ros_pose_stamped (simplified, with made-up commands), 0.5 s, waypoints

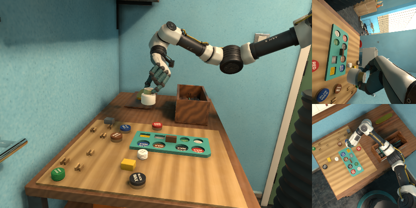R 532 -448 195, 64 13 -76, -19 98 0, 17, tips 15 24 124, 15 68 125, 6 45 63, -10 42 56, -22 42 51. Base. Camera 862 228 395, -44 -84 -32, -89 45 5
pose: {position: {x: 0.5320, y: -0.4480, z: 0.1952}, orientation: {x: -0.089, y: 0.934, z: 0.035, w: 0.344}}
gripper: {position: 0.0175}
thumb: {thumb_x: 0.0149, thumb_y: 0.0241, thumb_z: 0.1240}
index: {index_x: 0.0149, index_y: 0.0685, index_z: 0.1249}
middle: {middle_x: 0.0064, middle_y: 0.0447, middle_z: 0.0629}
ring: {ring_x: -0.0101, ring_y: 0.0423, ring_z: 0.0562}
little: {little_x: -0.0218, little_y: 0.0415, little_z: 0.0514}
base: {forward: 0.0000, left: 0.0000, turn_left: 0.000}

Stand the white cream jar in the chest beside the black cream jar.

pose: {position: {x: 0.5303, y: -0.4466, z: 0.1965}, orientation: {x: -0.087, y: 0.934, z: 0.034, w: 0.344}}
gripper: {position: 0.0025}
thumb: {thumb_x: 0.0149, thumb_y: 0.0361, thumb_z: 0.1211}
index: {index_x: 0.0170, index_y: 0.0559, index_z: 0.1216}
middle: {middle_x: 0.0064, middle_y: 0.0447, middle_z: 0.0628}
ring: {ring_x: -0.0105, ring_y: 0.0418, ring_z: 0.0567}
little: {little_x: -0.0212, little_y: 0.0407, little_z: 0.0521}
base: {forward: -0.1164, left: -0.0238, turn_left: -0.067}
